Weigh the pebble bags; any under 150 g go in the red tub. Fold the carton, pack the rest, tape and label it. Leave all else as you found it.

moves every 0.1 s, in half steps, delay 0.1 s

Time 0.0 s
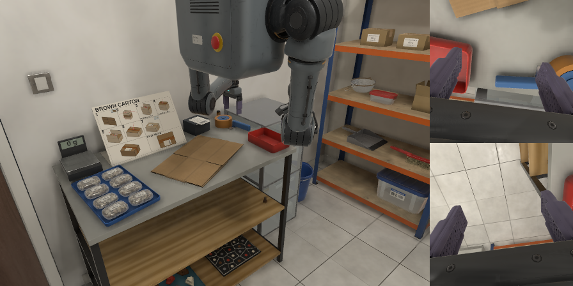C527 R582647543500600500441500581094e559597455 L519641621500600500441500581094e483600539

hold
L503500501
L511498504502502499500
L526494507506506499500
L544492512510508497500
L561490515512512497500
L579484515515516495500
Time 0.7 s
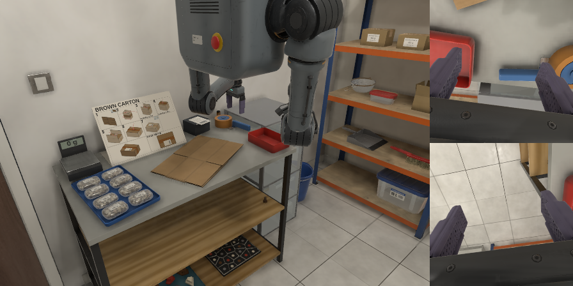C527 R582647543500600500441500581094e559597455 L525640622501600504444497583094e484600540

L596480514519518493500
L610476511521522492500
L621472506524524490500
L632470496525526488500
L639470484524530486500
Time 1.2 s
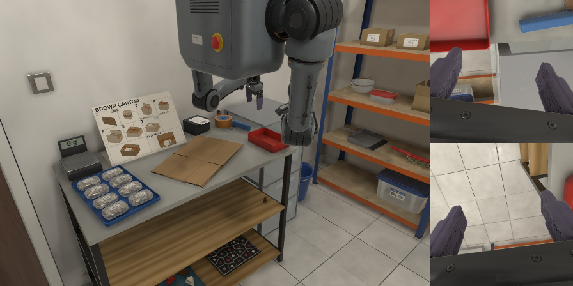C527 R582647543500600500441500581094e559597455 L553634626509597522460484590094e488599548

L643468471526534485500
L645470454525536483500
L639476439525536483500e517488536
L635482426523538482500e516484541
L632488414519542480500e521482539
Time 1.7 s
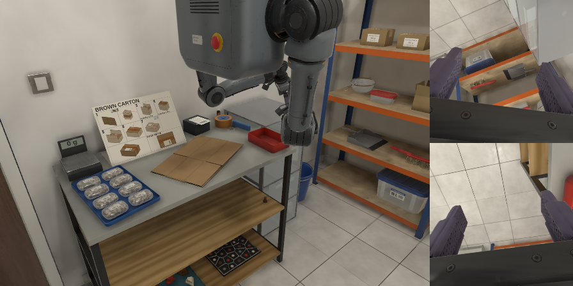C527 R582647543500600500441500581094e559597455 L592626616531587538486465592094e494596558

L640492399515546477500e534478537
L646498385508548471500e549472541
L638504376498550472500e557464544
L613514374489550477500e558458543
L580524381481548485500e556454542
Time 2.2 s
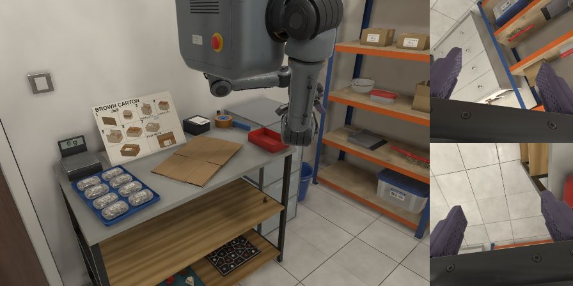C527 R582647543500600500441500581094e559597455 L630625587564572527516454587094e505588570

L545536396478544495500e552452539
L516544419476538505500e547450537
L494546441477530513500e543450535
L478544464477524518500e537452531
L467540483479518521500e533454526
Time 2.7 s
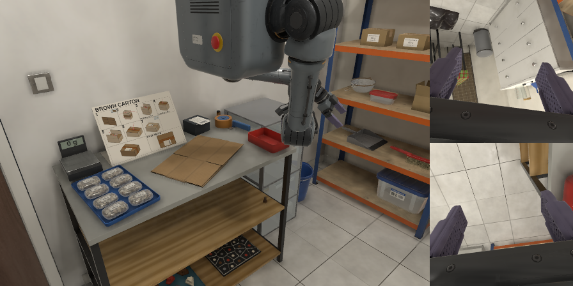C527 R582647543500600500441500581094e559597455 L641636562568572488547470583094e519575580

L462532500480512523500e527458523
L462524509484508521500e522464518
L467518514487504520500e519470515
L473514513491502518500e515476508
L481508511494500512500e512482507
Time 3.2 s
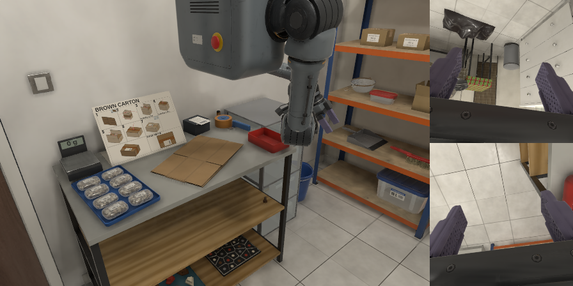C527 R582647543500600500441500581094e559597455 L631644561551580469558494581094e525565586

L490502507496500506500
L495502504
hold
hold
hold
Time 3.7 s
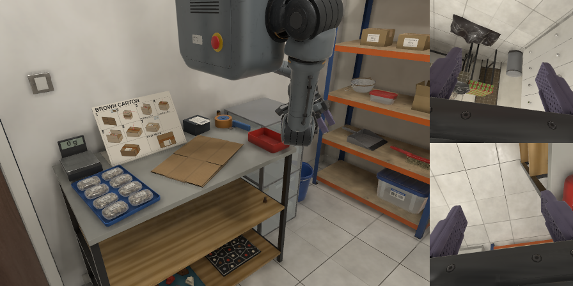C527 R582647543500600500441500581094e559597455 L629645563546582466559500581094e527562587

hold
R507498505503498496500
R519496517507490488500
R534490533515480477500
R546486544521468470500
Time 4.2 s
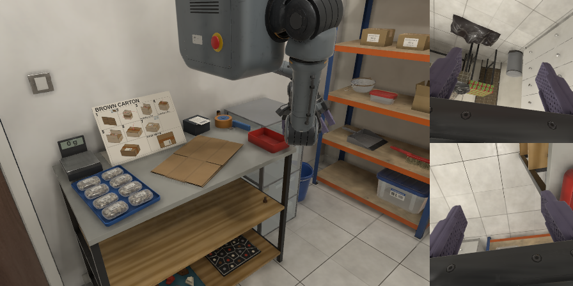C527 R585646546507600504437501578094e562597455 L629645563546582466559500581094e527562587

R549484550526458467500e582488487
R541488547526448467500e600480482
R531500527520440473500e610468475
R521518497511436481500e616456468
R518536456500436491500e616446464
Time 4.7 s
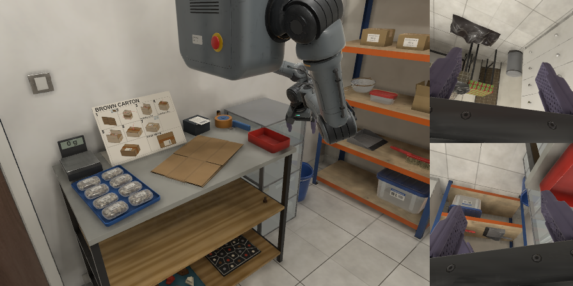C527 R595644556526591533409510541094e586592451 L629645563546582466559500581094e527562587

R525552410485442501500e609438458
R536558372471452509500e597434457
R544552348462464514500e585432459
R548538337460476513500e570434462
R546522347461488512500e552442466
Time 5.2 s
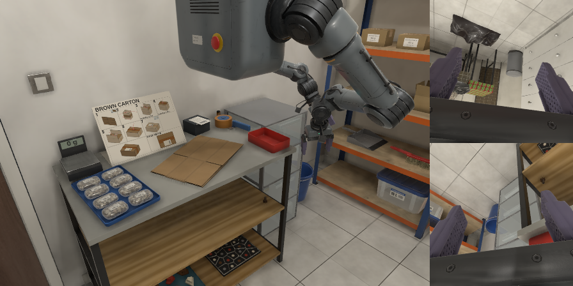C527 R605658525508597521401509495094e615575439 L629645563546582466559500581094e527562587

R537510375466494512500e537456475
R524502417476498510500e523472487
R511500459e511486495
hold
R499500498498500501500
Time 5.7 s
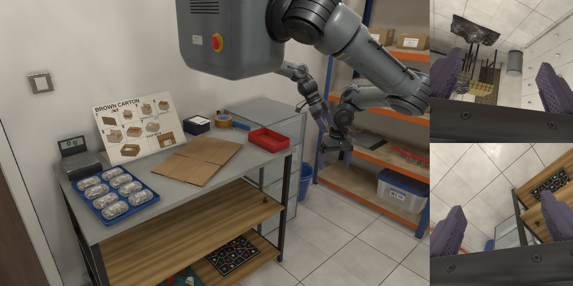C527 R612660501500600501401500490094e624565432 L629645563546582466559500581094e527562587

hold
hold
B500500502
B498500508
B497499517
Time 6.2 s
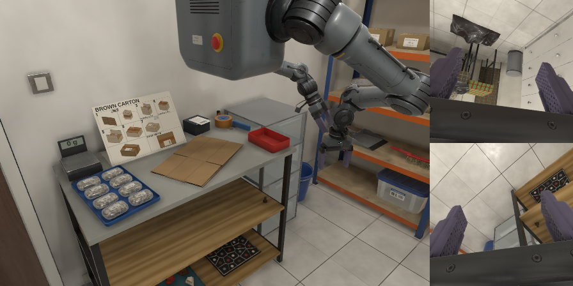C527 R612660501500600500401500489094e624565433 L628645564547582466558500581094e526562587

B495499526
B494499534
B492498542
B490498549
L499500498 B489497555
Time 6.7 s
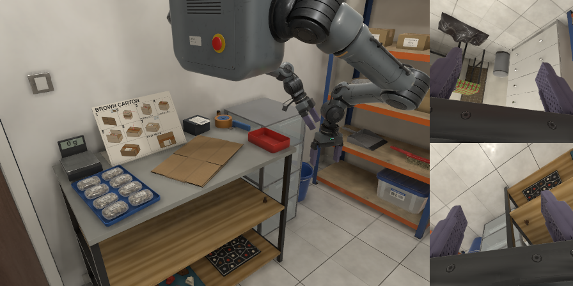C527 R605659511500600500403500477094e626565444 L614645575550582473548500588094e512562586

B489497561
B488497567
B487497572
B486496575
B485496577
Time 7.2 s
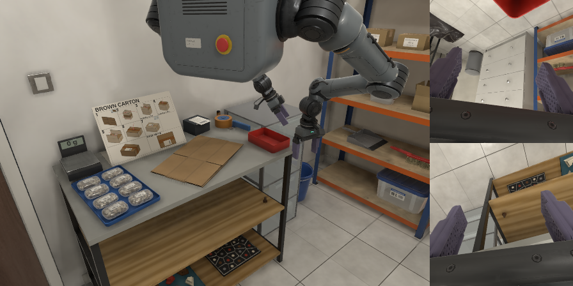C527 R589660529500600500412500453094e626565467 L581645593556582486524500597094e481562578

B485496579
B485496580
B485496579
B486496578
B486496576
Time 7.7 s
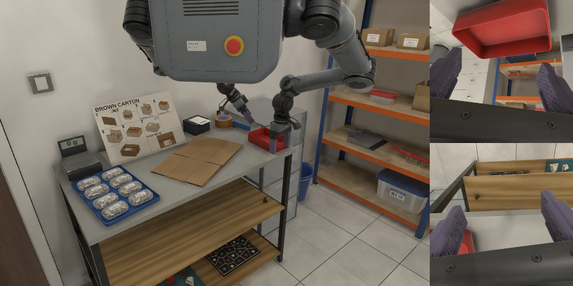C527 R564660543500600500430500428094e619565496 L537645602557582504493500600094e447562557

B487497572
B487497568
B488497563
B489497557
B491498550
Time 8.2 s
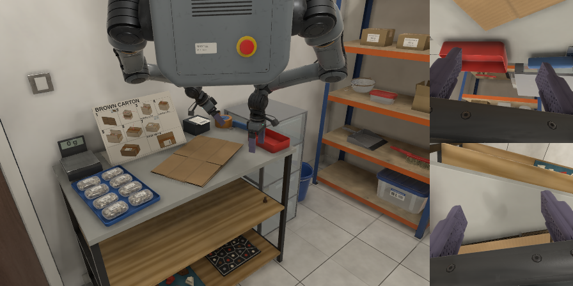C527 R540660549500600500452500412094e605565519 L499645598554582519467500594094e423562531

B492498543
B493498536
B495499528
B497499519
B498500510
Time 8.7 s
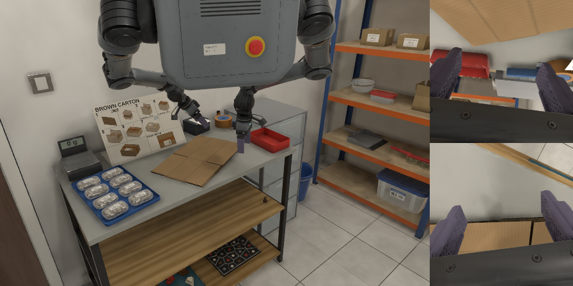C527 R527660549500600500465500406094e594565530 L479645592551582526454500589094e412562513

B500500505
B502501507
B505502515
B507503525
B510504533
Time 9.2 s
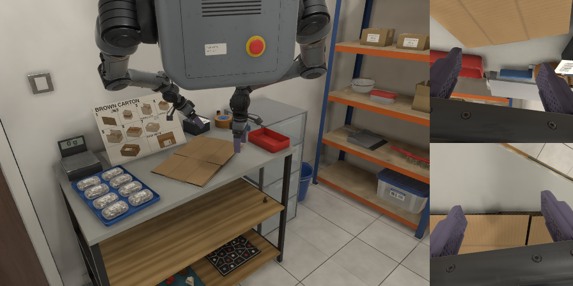C527 R522660552500600500469500405094e590565534 L472645592550582529450500587094e409562509

B512505541
B514506549
B516507555
B518507561
B520508567
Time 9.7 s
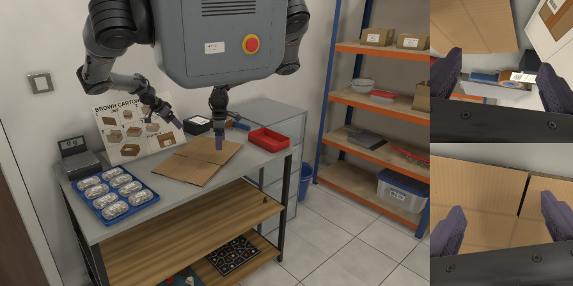C527 R498660560500600500487500401094e570565553 L441645591544582537435500576094e396562499

B521509571
B522510574
B523510577
B523510579
B523511580
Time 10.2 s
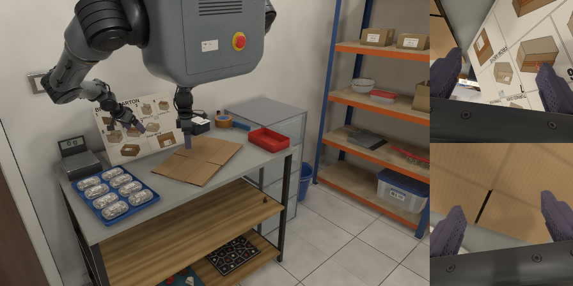C527 R458660564500600500515500401094e530565578 L395645578531582548416500555094e378562477

B523511580
B523510578
R500500500 B523509576
B522509573
B520509569
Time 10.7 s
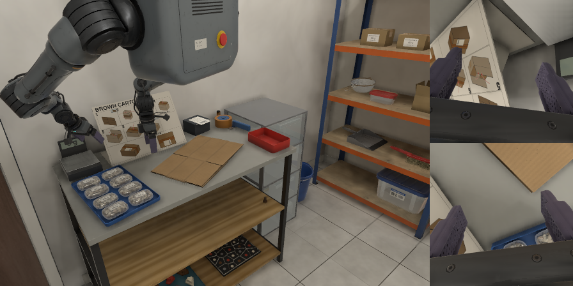C527 R416660556500600500544500410094e481565590 L352645550515582555404500527094e366562449

B519508564
B517507558
B515507552
B513506545
B511504537
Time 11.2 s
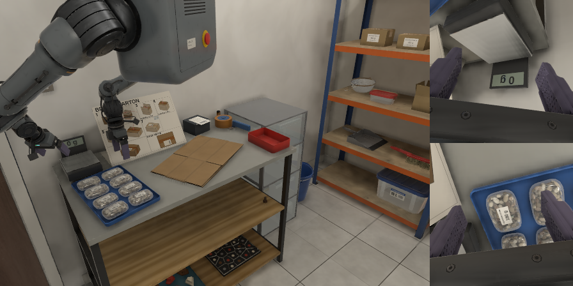C527 R388660541500600500564500423094e441565589 L326645521502582557400500504094e363562424

B509503529
B506502521
B504501512
hold
hold
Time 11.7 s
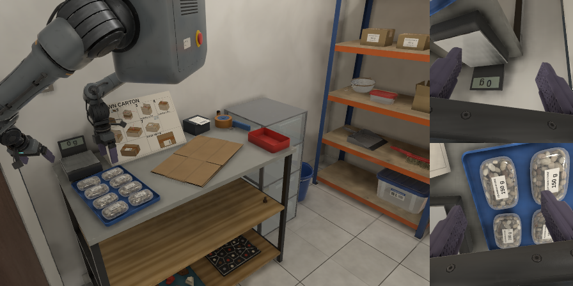C527 R378660534500600500570500429094e424565586 L319645509498582557400500496094e364562414

hold
hold
hold
hold
R500542500500500500482
R499582498
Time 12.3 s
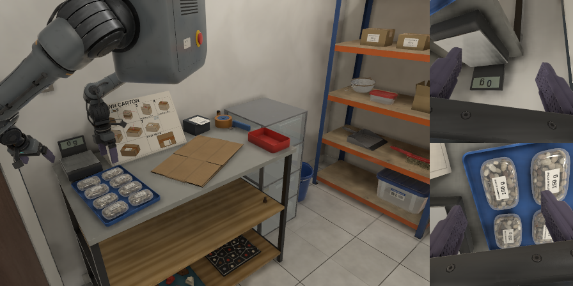C527 R378660535500600500570500428094e424565586 L319645509498582557400500496094e364562414

R501580497
R499562498
R498552501
R500544500
R500526500
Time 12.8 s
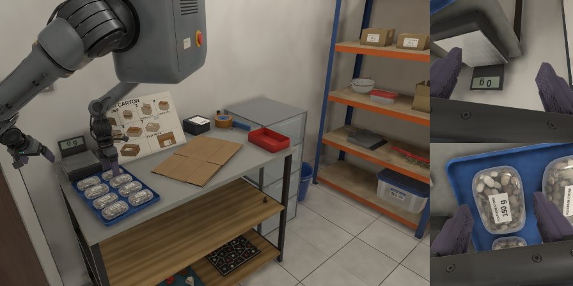C527 R378679534500600500570500428076e424572579 L319645509498582557400500496094e364562414

R500508500
hold
hold
R500500500500500500464
hold
hold
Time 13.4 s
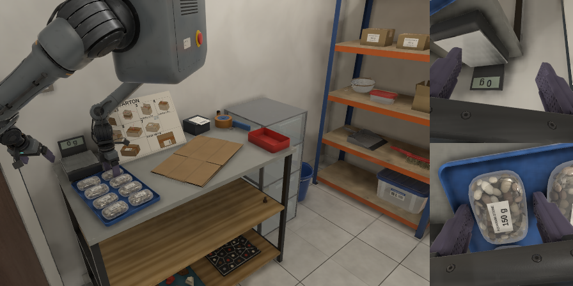C527 R378682534500600500570500429076e424573578 L319645509498582557400500496094e364562414

hold
hold
hold
R500494500
R500466500
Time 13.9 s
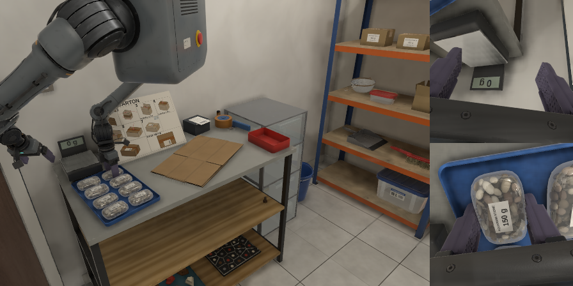C527 R378682534500600500570500429055e424573578 L319645509498582557400500496094e364562414

R498436501
R493426503500504500500e493472526
R484434508500510500500
R460454519500522500500
R435472531502536499500
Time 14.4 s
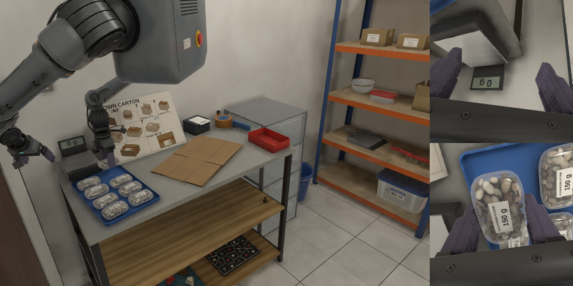C527 R375666536500600500566500425055e424567584 L319645509498582557400500496094e364562414

R416488538499548498500
R405496542500554500500
R402498545500556500500
R404500544501554502500
R421514538501546502500
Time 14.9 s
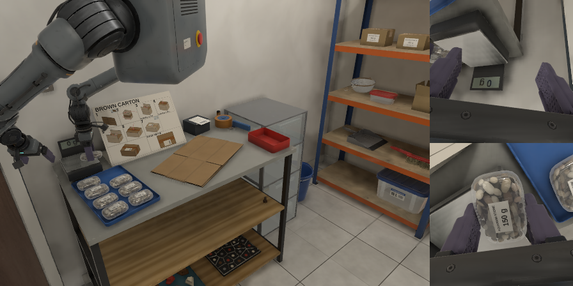C527 R351663547501600499523499403055e414565576 L319645509498582557400500496094e364562414

R440528527501534502500
R469536515503518501500
R491532504
R501520502
hold
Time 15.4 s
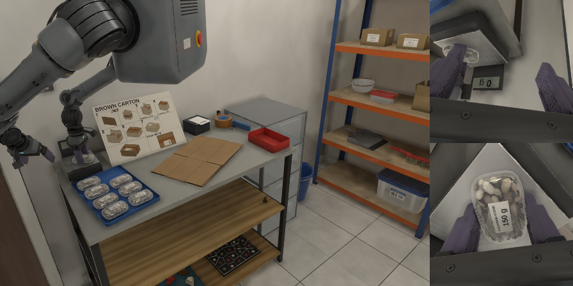C527 R340671552500600500501500400055e404564561 L319645509498582557400500496094e364562414

R498500501
hold
hold
R500500500500500500521
hold
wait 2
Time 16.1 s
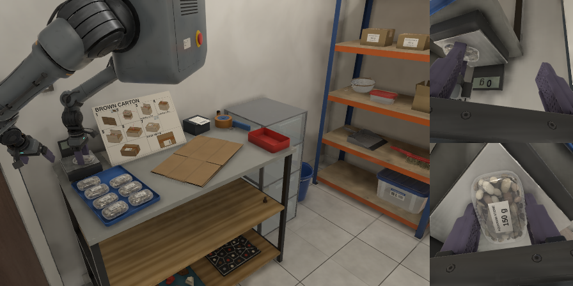C527 R340671552500600500501500400055e404564560 L319645509498582557400500496094e364562414

hold
hold
hold
hold
hold
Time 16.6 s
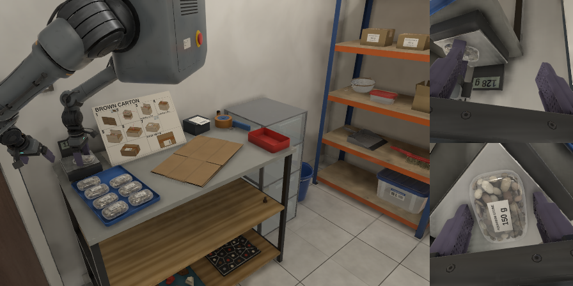C527 R340671552500600500501500400076e404564560 L319645509498582557400500496094e364562414

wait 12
R500500500500500500464
hold
hold
hold
hold
